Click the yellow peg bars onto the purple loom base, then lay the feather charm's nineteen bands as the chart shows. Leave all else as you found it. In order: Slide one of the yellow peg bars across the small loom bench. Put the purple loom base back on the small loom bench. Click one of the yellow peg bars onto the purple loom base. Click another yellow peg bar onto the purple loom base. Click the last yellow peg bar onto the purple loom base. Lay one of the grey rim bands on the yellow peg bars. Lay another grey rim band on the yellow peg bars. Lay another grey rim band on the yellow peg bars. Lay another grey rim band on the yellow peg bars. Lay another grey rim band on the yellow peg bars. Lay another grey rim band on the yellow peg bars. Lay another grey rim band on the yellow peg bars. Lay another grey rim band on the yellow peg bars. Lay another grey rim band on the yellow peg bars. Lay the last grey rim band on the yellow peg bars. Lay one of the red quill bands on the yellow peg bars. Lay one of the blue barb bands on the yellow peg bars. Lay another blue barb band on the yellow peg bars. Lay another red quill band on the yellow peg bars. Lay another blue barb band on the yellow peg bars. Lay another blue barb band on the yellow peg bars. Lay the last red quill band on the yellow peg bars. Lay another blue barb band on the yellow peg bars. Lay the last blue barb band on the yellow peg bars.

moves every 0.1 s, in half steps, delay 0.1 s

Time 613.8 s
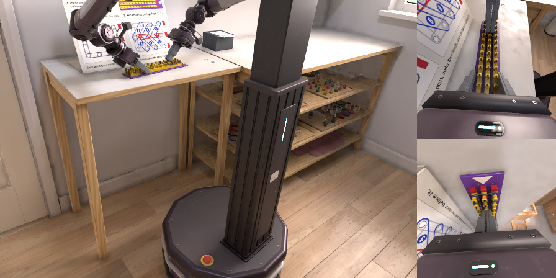C531 R466598568453575453571500429001e557518568 L445603547552568552571500429050e450517463

R496494509500500500500
R504494507
R509492506
hold
hold
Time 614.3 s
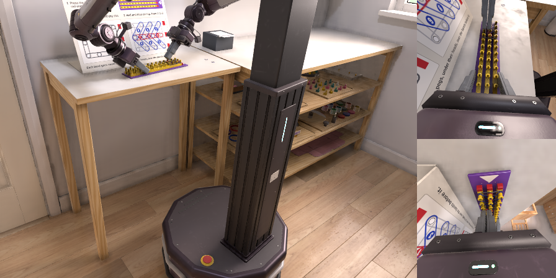C531 R466597570453575453571500429001e558518569 L445603547552568552571500429050e450517463

hold
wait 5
R494502499
R491504496
R492504498
R496506500
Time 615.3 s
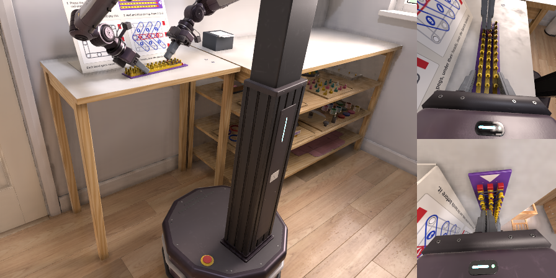C531 R465597570453574453571500430001e557518569 L445603547552568552571500429050e450517463

R496504505
R495500508
R501496509
R508494509
R515496509
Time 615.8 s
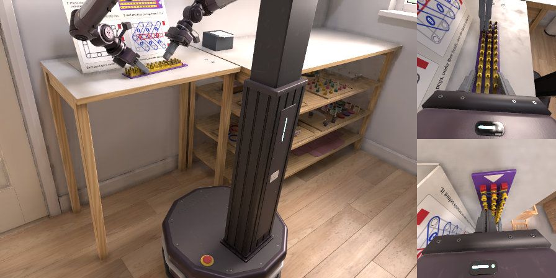C531 R464597571453574453571500430001e556517569 L445603547552568552571500429050e450517463

R520500509
R514500508
hold
hold
hold
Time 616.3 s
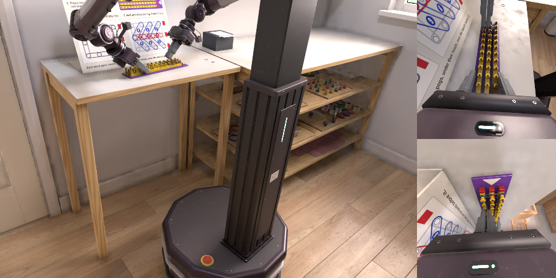C531 R466597572452574452571500430001e558517570 L445603547552568552571500429050e450517463

hold
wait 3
R507500503e497502495
R506498501
R503498498
R506498499501500497500
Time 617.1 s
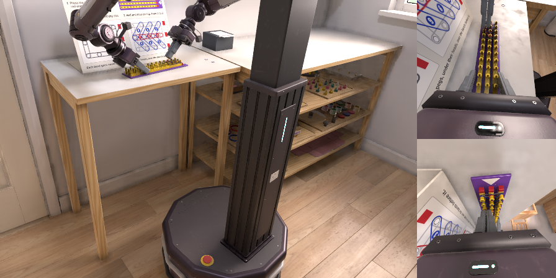C531 R466597571453574453571500429001e558518568 L445603547552568552571500429050e450517464

R509498499
R509500499
R509500504
R511500510
R513502513
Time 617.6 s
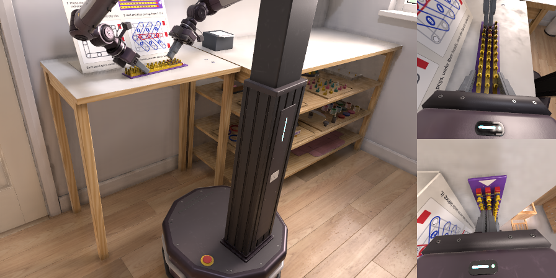C531 R468596572453574453571500430001e559518568 L445603547552568552571500429050e450517464

R512502516
R509502511
R505504504
R502504499
R502502499
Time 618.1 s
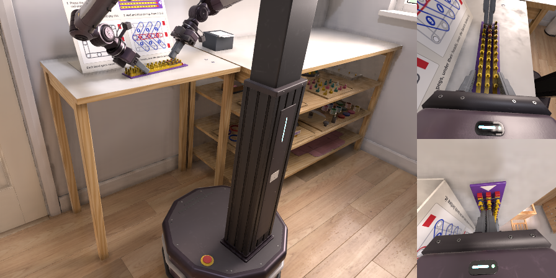C531 R469597573453574452571500430001e559518569 L445603547552568552571500429050e450517464

R504502500
hold
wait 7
R502502499
R501504497
R502504496
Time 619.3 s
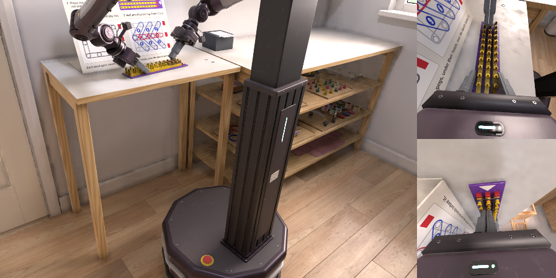C531 R469598572453574452571500429001e559518569 L445603547552568552571500429050e450517464

R503504498
R505504497
R509502495
R510496494
R509492495
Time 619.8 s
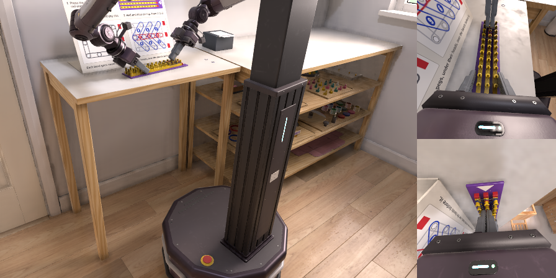C531 R470598571453575453571500429001e561518568 L445603547552568552571500429050e450517464

R510494494
R513498490
R514502489
R513502490
R509506492
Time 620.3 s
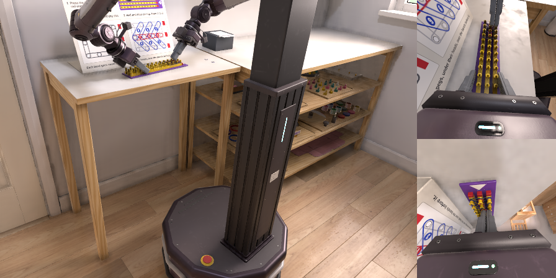C531 R472597569453575453571500429001e565519566 L445603547552568552571500429050e450517464

R505512497
R498510504
R494504509
R491502512
R490502514
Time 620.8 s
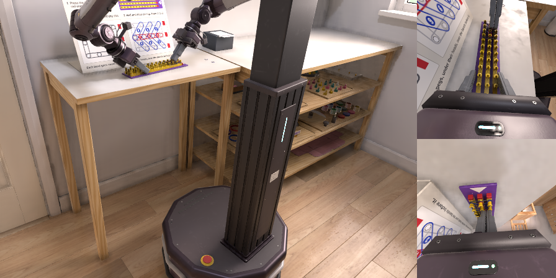C531 R471599570453574453571500429001e562518568 L445603547552568552571500429050e450517464

hold
hold
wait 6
R503500501
R503496498
R503492498
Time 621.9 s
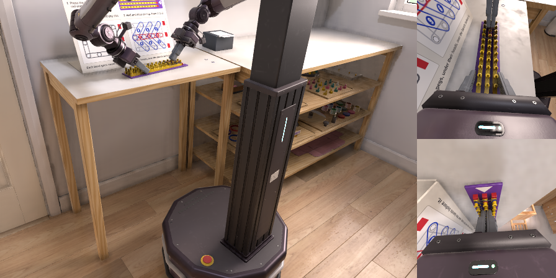C531 R470598571453574452571500430001e561518568 L445603547552568552571500429050e450517464

R505488497
R507492493
R509498492
R509502492
R507504493
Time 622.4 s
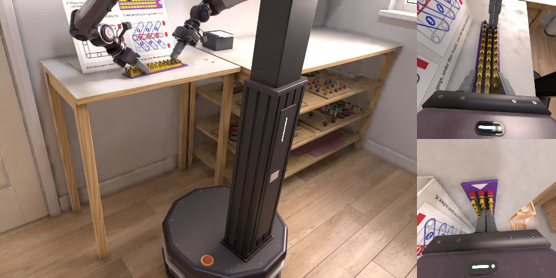C531 R472597570453575453571500429001e564519567 L445603547552568552571500429050e450517464

R506508494
R503512498
R498510504
R492504510
R488502515502500499500
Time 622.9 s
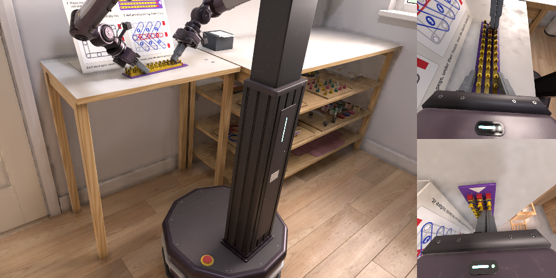C531 R472599570453574453571500429001e562519567 L445603547552568552571500429050e450517464

R487502513
R492500510
hold
hold
hold
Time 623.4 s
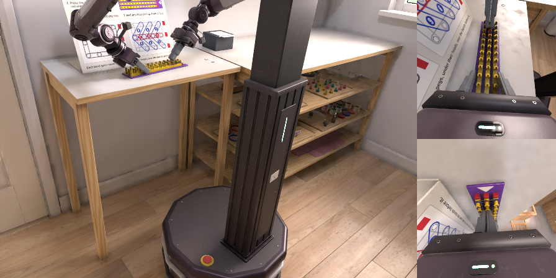C531 R470599572453575453571500429001e560518569 L445603547552568552571500429050e450517464

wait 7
R502500499
R504496495500500500500
R506490494
R506488494
R504490495
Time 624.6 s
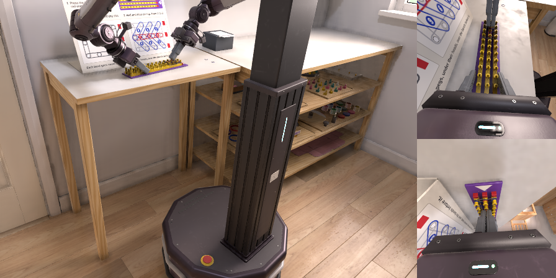C531 R471597571453575453571500429001e562518568 L445603547552568552571500429050e450517464

R504496495
R506500494
R507500496
R505500497
hold
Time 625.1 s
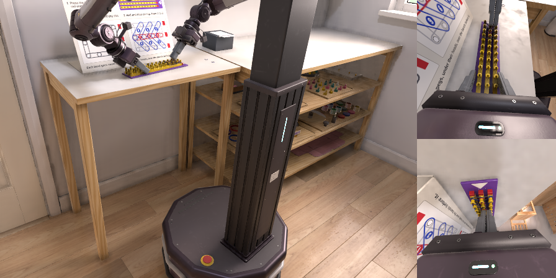C531 R472597570453575453571500429001e564519567 L445603547552568552571500429050e450517464

hold
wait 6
R500498496
R497500492
R494500490
R493500488
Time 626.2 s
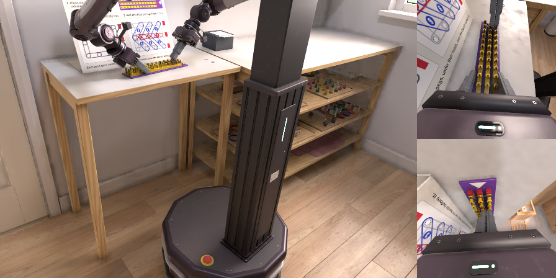C531 R471597569453575453571500429001e564519566 L445603547552568552571500429050e450517464

R490500487
R490502487
R491504489
R493504493
R497502495
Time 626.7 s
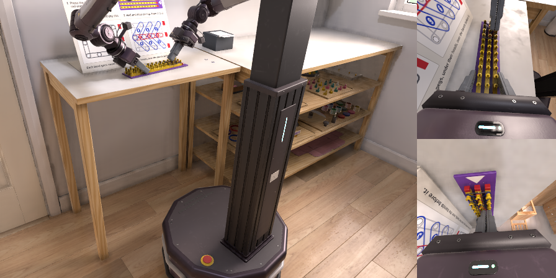C531 R469597566453575453571500429001e562519565 L445603547552568552571500429050e450517464

hold
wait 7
R502498499
R506494501
R510496505
R511498507
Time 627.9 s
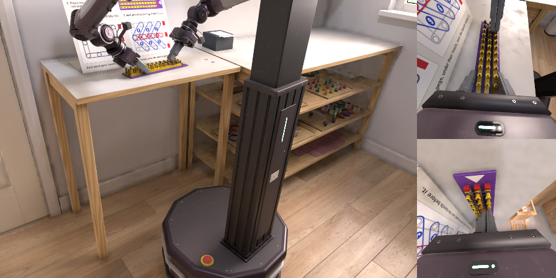C531 R469597566453575453571500429001e563519566 L445603547552568552571500429050e450517464

R512500509
R512502512
R510504508
R509504506
R507508503
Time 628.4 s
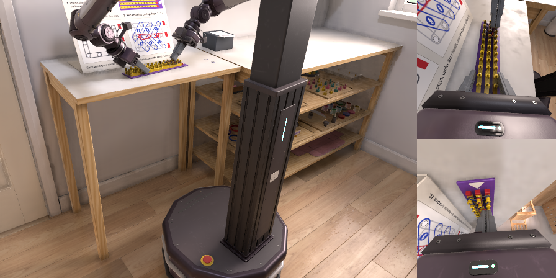C531 R472597568453575453571500430001e564519567 L445603547552568552571500429050e450517464

R502510503500500500500
R495506508
R491502512
R487500517
R488500515
